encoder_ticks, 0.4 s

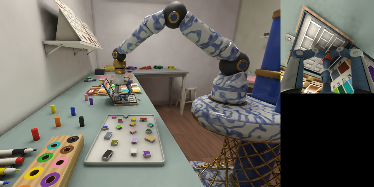R joints 0 49 -28 81 25 56 -41, 584 -162 21, 0 0 -100, 99 13 0, 14, tips 0 -13 131, 15 6 132, -15 6 132. Torso joints 449. Base. Camera 503 592 277, -4 -96 -29, -100 4 0
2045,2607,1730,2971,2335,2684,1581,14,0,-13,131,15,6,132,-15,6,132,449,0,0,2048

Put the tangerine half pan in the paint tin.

2046,2610,1732,2969,2336,2682,1580,0,0,-14,131,9,5,130,-10,6,129,449,0,0,2048
